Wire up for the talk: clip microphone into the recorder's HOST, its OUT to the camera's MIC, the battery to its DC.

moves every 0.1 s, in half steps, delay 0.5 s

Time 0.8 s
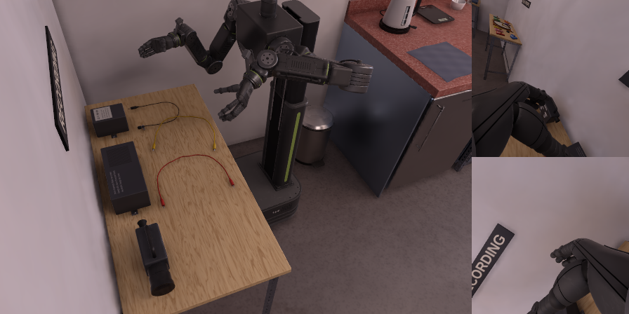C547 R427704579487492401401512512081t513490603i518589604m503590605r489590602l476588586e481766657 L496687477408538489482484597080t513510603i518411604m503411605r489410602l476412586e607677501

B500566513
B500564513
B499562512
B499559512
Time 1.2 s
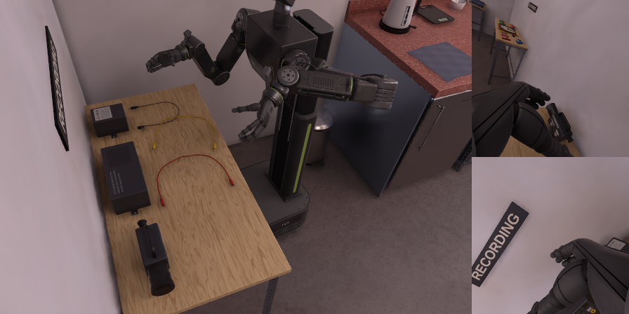C547 R439704552491492401401512508081t513490603i518589604m503590605r489590602l476588586e490766632 L513687452409538486478484596080t513510603i518411604m503411605r489410602l476412586e622677481

B499555511
B500549510
B500542508
B500535507
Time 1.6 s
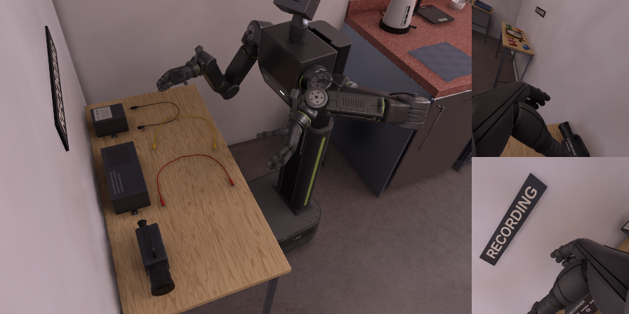C547 R453704523495493400401512505081t513490603i518589604m503590605r489590602l476588586e501766605 L530687426409538483475484595080t513510603i518411604m503411605r489410602l476412586e638677459

B500528506
R499500507 B500520504
B500511502
hold
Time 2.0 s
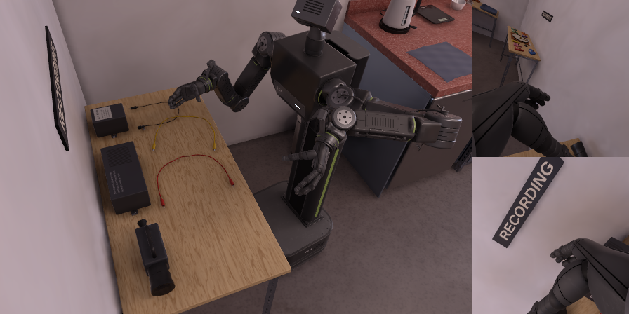C547 R466704501497493400401511502081t513490603i518589604m503590605r489590602l476588586e511766585 L545687407410538480472484595080t513510603i518411604m503411605r489410602l476412586e652677443

hold
hold
hold
hold
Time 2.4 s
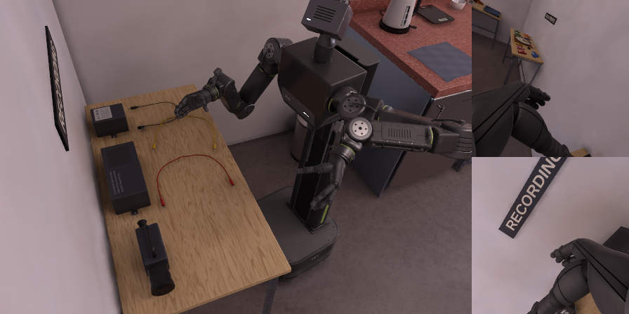C547 R471704492499493400401511500081t513490603i518589604m503590605r489590602l476588586e515766577 L552687399410538479471483594080t513510603i518411604m503411605r489410602l476412586e658677436

hold
hold
hold
hold
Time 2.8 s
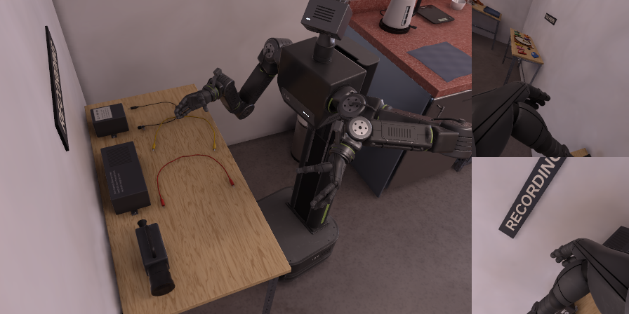C547 R470705493499492400401512500081t513490603i518589604m503590605r489590602l476588586e515766576 L551687400410538479471484594080t513510603i518411604m503411605r489410602l476412586e658677436

hold
hold
hold
Ri499500500m500496500r500499500
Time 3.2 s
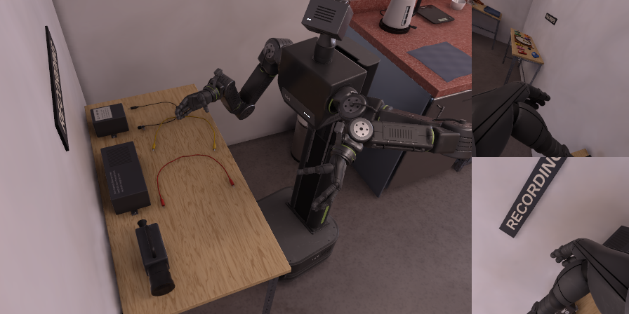C547 R470705492499492400401512500081t513490603i518589604m503590605r489590602l476588586e515766576 L551687399410538479471484594080t513510603i518411604m503411605r489410602l476412586e658677436

Ri498500500m500476497r500485501l500495502
Ri496500500m501455480r501459492l503472506
Ri496500500m502455466r502447467l506450491
Rm501473462r502463457l506452467
Rr501485467l501474462
Rl501495476
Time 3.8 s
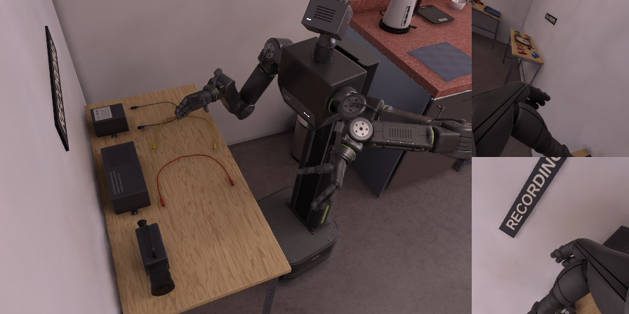C547 R471705492499492400401512500081t513490603i517589604m503587605r489589602l476588586e515766576 L551687399410538479471484594080t513510603i518411604m503411605r489410602l476412586e658677436

Rr500499494l501501490
R499498503501500502500t500502501i500498501r500500495l501501496
R486498499507504521500t500507501i500493499
R470496491518510545500t500510499i500488494
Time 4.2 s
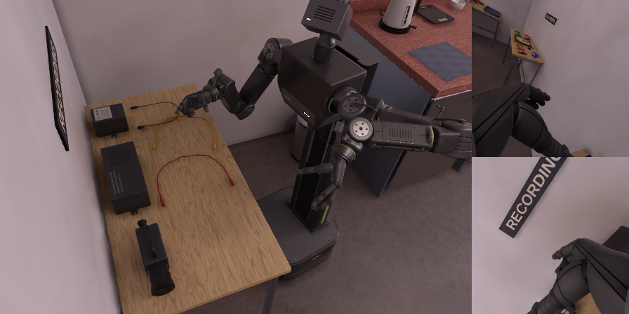C547 R470705492499492400401512500061t513490603i513588604m505537568r491534567l481532568e515766576 L551687399410538479471484594080t513510603i518411604m503411605r489410602l476412586e658677436

R458494486525516566500t500512494i500488489
R455494484532520578500i500489488
R458494482535520586500i500490492
R463496482539522588500i501490496e460474527
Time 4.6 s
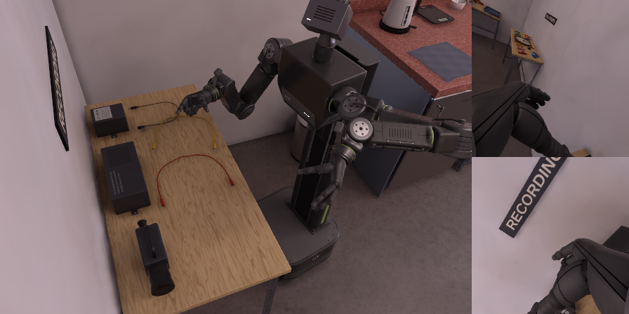C547 R470704492499493400401511501059t513490604i513586605m505537563r491533556l482533551e515766576 L551687399410538479471484594080t513510603i518411604m503411605r489410602l476412586e658677436

R468496483539522588500t499496490i501491499
R471500484539522588500t499500488i501495500
R474502482541520587500t500508491i500496500
R479508482544520588500t500511494i500498500
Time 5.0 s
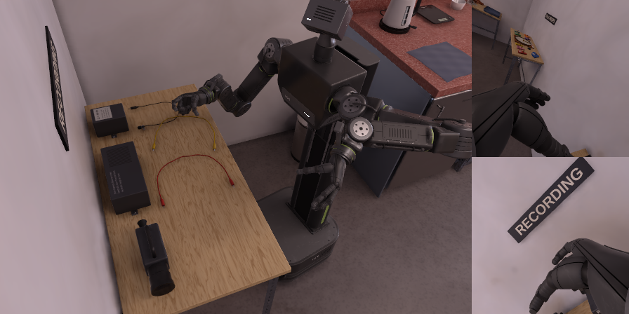C547 R464704490491505401403475508031t516509604i513569593m505537563r491533556l482533550e509763580 L551687399410538479471484594080t513510603i518411604m503411605r489410602l476412586e658677436

R481510481544520588500t501510497
R483514482544518588500t500505499
R486518483543518586500
R487520484543518586500t500502500
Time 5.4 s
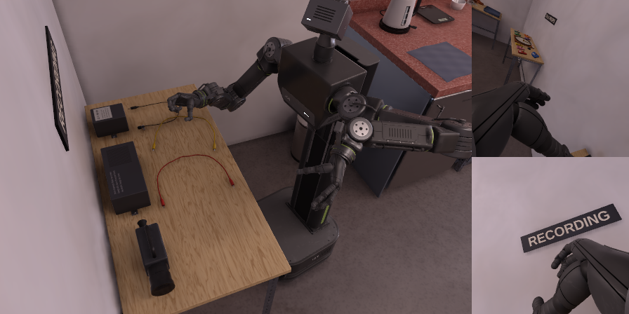C547 R457704486470519406433426506027t513509593i514559591m505537563r491533556l482533550e504759583 L551687399410538479471484594080t513510603i518411604m503411605r489410602l476412586e658677436

R489526483544518585500
R490530485545516587500t501505499i501494498m500500499r500501499l500500499
R488536486545516587500t500501500i500499500m501500500r500501500
R489540488545514587500t501504499i501496499m500500499r500500499
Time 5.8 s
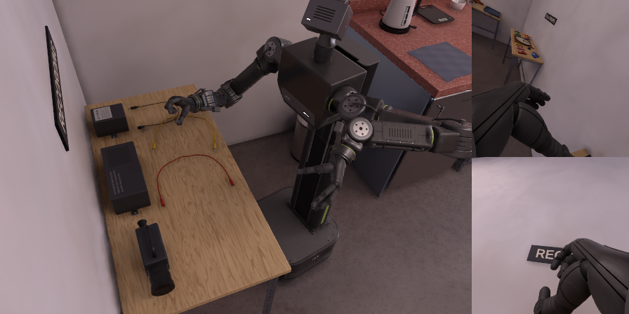C547 R453706483453521415470405493017t513518590i514558591m505537563r491533556l482533550e500756585 L551687399410538479471484594080t513510603i518411604m503411605r489410602l476412586e658677436

R488546491547514586500t500500501i499503501m500500501r500500501
R487550493547512586500e509508491
R485556497549510585500e509508491
R482562501549510585500t500499500i500501500
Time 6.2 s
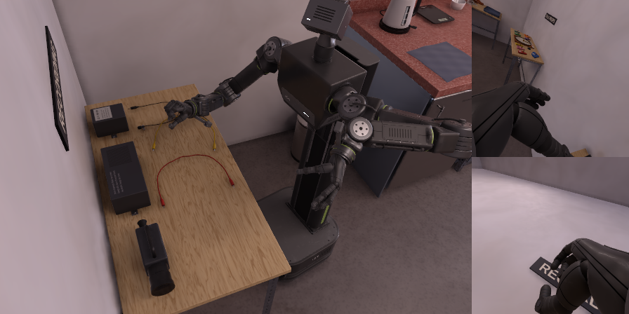C547 R451710481436514425516406469012t514521590i515555591m505536562r491534555l482533550e500756585 L551687399410538479471484594080t513510603i518411604m503411605r489410602l476412586e658677436

R480566504551508584500
R477570508551506584500
R474574514552506583500
R470576521554504582500
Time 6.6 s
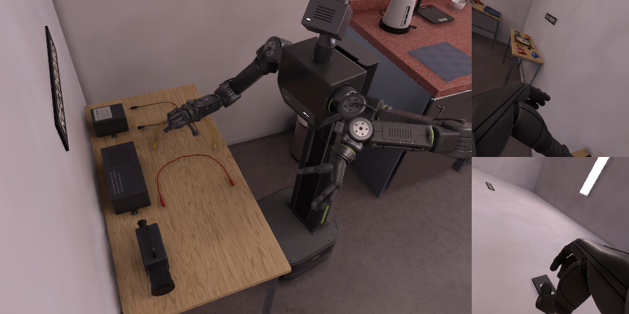C547 R448718479426496432556440443013t514522591i514558591m505536563r491534556l482533550e501757583 L551687399410538479471484594080t513510603i518411604m503411605r489410602l476412586e658677436

R466580530556502581500
R463582536558500580500
R458586544559498579500
R454586550561496578500
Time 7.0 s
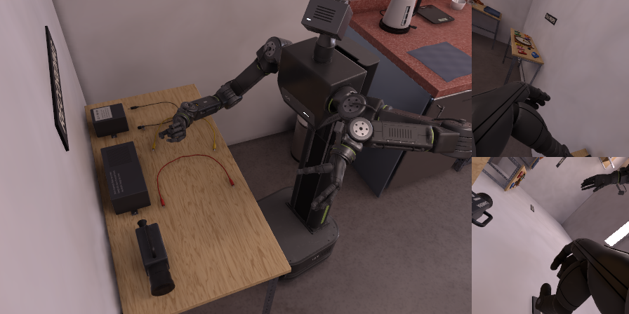C547 R445727479428482433570482431013t514521591i514558591m505536563r491534556l482533550e501757584 L551687399410538479471484594080t513510603i518411604m503411605r489410602l476412586e658677436

R450588559565494576500
R447588570565494574500
R444586581569492572500
R441584592570490569500
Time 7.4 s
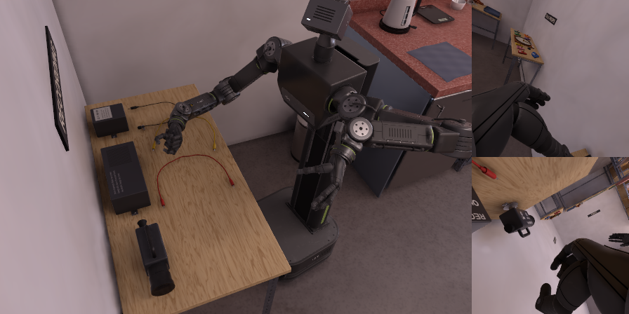C547 R440740483438473426565536433014t514521591i514558591m505536563r491534556l482533550e498753589 L551687399410538479471484594080t513510603i518411604m503411605r489410602l476412586e658677436

R438580603573488567500m500500499
R436576612576488563500
R433568623578488560500
R432556633581488556500
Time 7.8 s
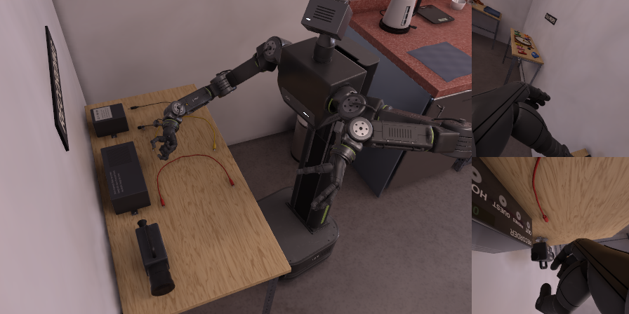C547 R431757493454479414537584459014t514521591i514558591m505536563r491534556l482533550e494748595 L551687399410538479471484594080t513510603i518411604m503411605r489410602l476412586e658677436

R433538644582488551500
R434524650583488548500
R437512655582490542500
R442504657582490537500
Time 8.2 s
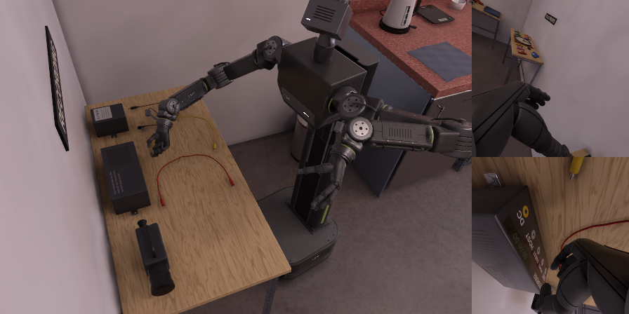C547 R423769508463497407508600494014t514521591i514558591m505536562r491534556l482533550e491741602 L551687399410538479471484594080t513510603i518411604m503411605r489410602l476412586e658677436

R449502660581492531500
R455500659581494527500
R462502655578496521500
R467502648574498519500
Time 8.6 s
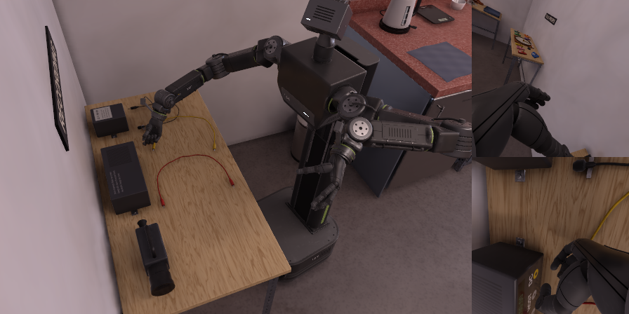C547 R412777531466529411478590538014t514521591i514558591m505536562r491534556l482533550e489733610 L551687399410538479471484594080t513510603i518411604m503411605r489410602l476412586e658677436

R475502637568498515500
R480502625561500512500
R485502611555502509500
R491502601549504505500
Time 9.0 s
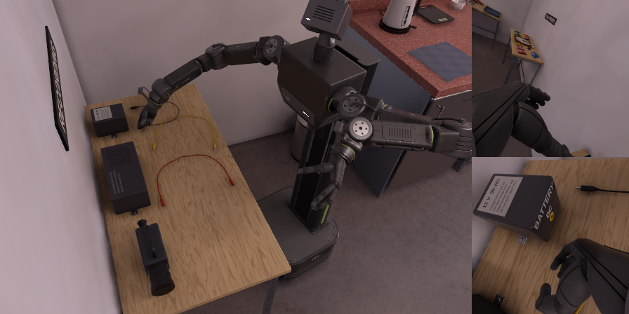C547 R402779560462563432460555574014t514521591i514558591m505536562r491534556l482533550e489726616 L551687399410538479471484594080t513510603i518411604m503411605r489410602l476412586e658677436

R495504587543504504500
R497502574538504502500
R499502553526502502500
hold
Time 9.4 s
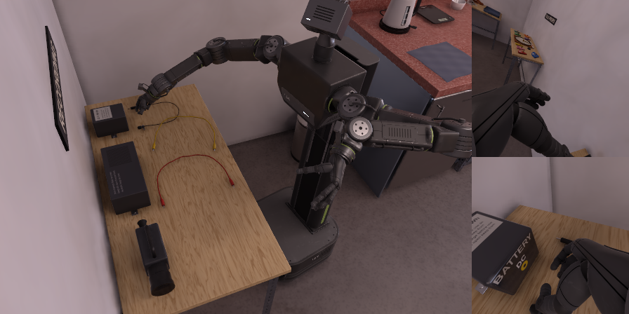C547 R398780583457580458456522587014t514521591i514558591m505536562r491534556l482533550e490723619 L551687399410538479471484594080t513510603i518411604m503411605r489410602l476412586e658677436

hold
hold
hold
hold
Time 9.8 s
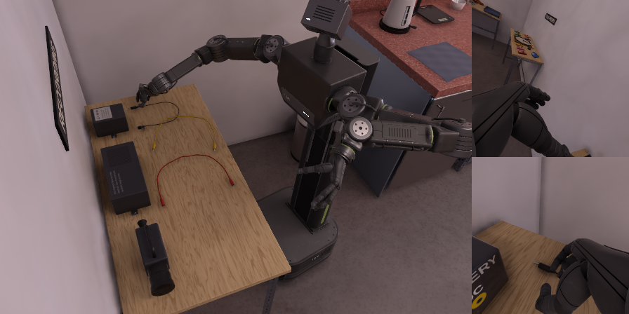C547 R397781595455586475458504590014t514521591i514558591m505536562r491534556l482533550e490722620 L551687399410538479471484594080t513510603i518411604m503411605r489410602l476412586e658677436

hold
hold
R503496501
hold
hold
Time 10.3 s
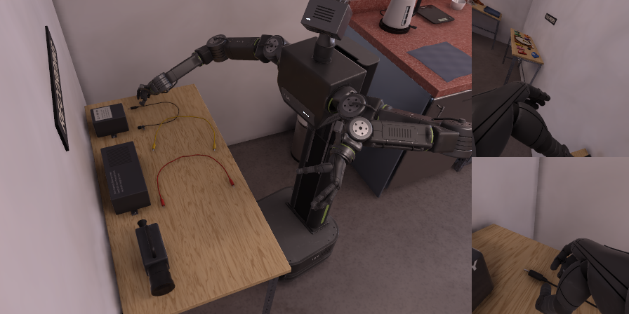C547 R397781597455587479458500591014t514521591i514558591m505536562r491534556l482533550e490722620 L551687399410538479471484594080t513510603i518411604m503411605r489410602l476412586e658677436

hold
R475518509500506500500
R454538516500510500500
R451554518500510500500
R462558514t500503500i500498500
R480552509501504502500t500505500i500495500
R494540506
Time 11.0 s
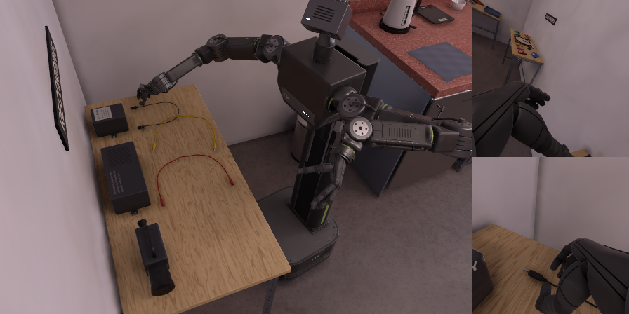C547 R396781598455587479458500591014t514521591i514558591m505536562r491534556l482533550e490722620 L551687399410538479471484594080t513510603i518411604m503411605r489410602l476412586e658677436

R502524504i501495500
R503512501i501495500
Rt501501500i501495500
Rt500502500i500495500
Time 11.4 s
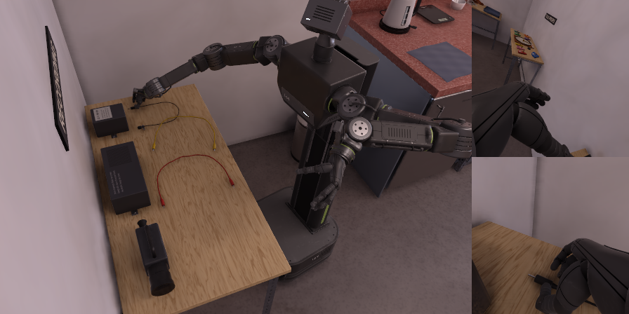C547 R389790600454587481462501593010t514523591i514556591m505536562r491534556l482533550e486728609 L551687399410538479471484594080t513510603i518411604m503411605r489410602l476412586e658677436

Rt500503500i500495500
Rt500500499i500499499r500500499
Rt501503497i501496497m500500499r500500498
Rt501507496i501493496m500500497r500500497l500500498
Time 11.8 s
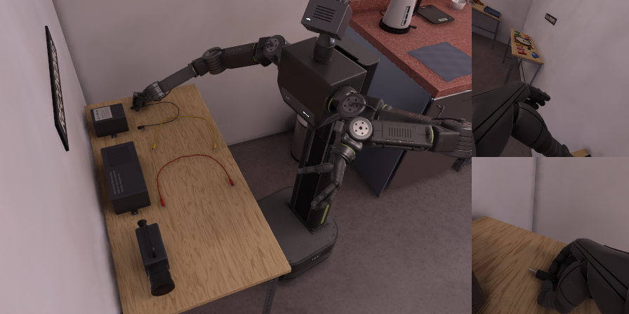C547 R389793600453587481463500593004t514526591i515550592m505536562r491534556l482533550e486729607 L551687399410538479471484594080t513510603i518411604m503411605r489410602l476412586e658677436

Rt501508496i501492496l501500498
Rt501509497i502492496m500500497r500500498
R503490501i502491496m500500497r500500498l501501498
R503476501r500500498l500500498
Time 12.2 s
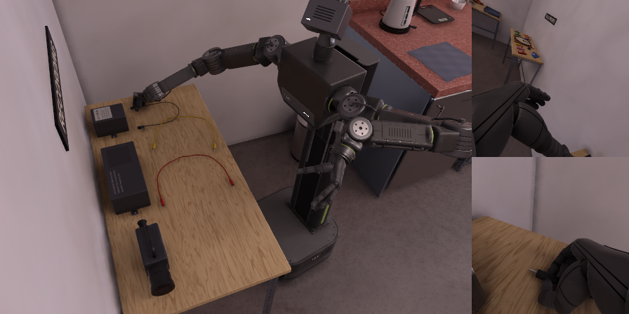C547 R389793600453587481463500593003t514527590i515548591m505536562r491534555l482533550e486729607 L551687399410538479471484594080t513510603i518411604m503411605r489410602l476412586e658677436

R504458500497500499500t501509496m500500497r500500498l500500498
R508436498494500497500
R527430483491500496500m500500498r500500498l500500498
R558438464488500495500
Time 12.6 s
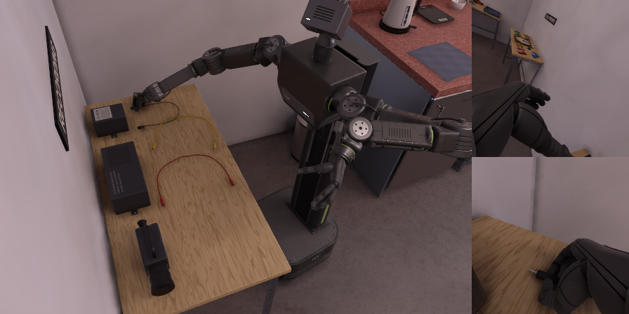C547 R389793600453587482463500593002t515528590i517547592m505536558r492534552l483533547e486729607 L551687399410538479471484594080t513510603i518411604m503411605r489410602l476412586e658677436

R589454442486500496500i500491494m500501498r500501498l500501498
R613468427485500494500
R622478415485500494500
R624486402484500491500
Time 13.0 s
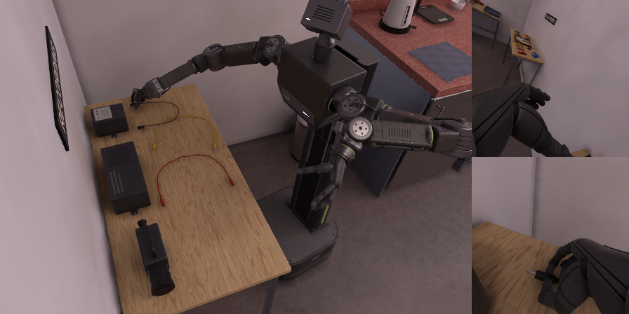C547 R390785599454587479463503593002t514527591i518547592m505536555r492534550l482533545e487725612 L551687399410538479471484594080t513510603i518411604m503411605r489410602l476412586e658677436

R618490390481500490500t504510495r500501499l500501499
R609492379478500489500e494490497
R601496367474500489500e481488481
R591498359471500489500t505510495i495491494r500501499e465484462
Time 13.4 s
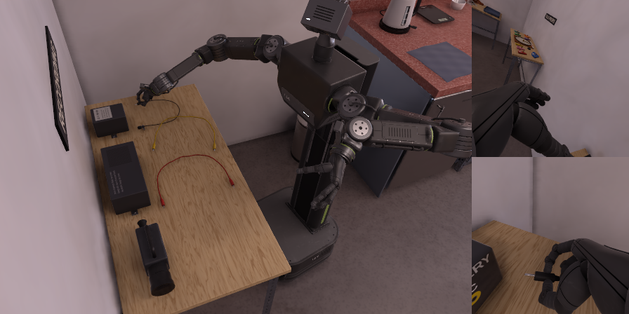C547 R408778587456586473464511592002t513527591i522546592m505537553r492534548l482534543e492720623 L551687399410538479471484594080t513510603i518411604m503411605r489410602l476412586e658677436

R580502351473500488500e456486444
R567504347475500488500e447488424
R549508343481498490500i499491494e440486403
R531512344485498494500e438482383
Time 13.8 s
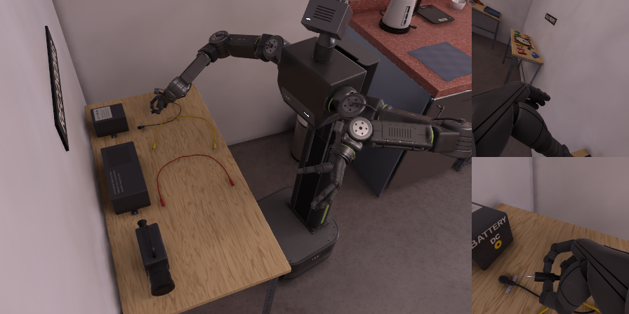C547 R423777570460584464464522591002t513527591i523546591m505537553r492535548l482535542e492719624 L551687399410538479471484594080t513510603i518411604m503411605r489410602l476412586e658677436

R515514348i500492495e440474366
R501516356496500497500e449470357
R488518370e461468357
R475520384e474470366
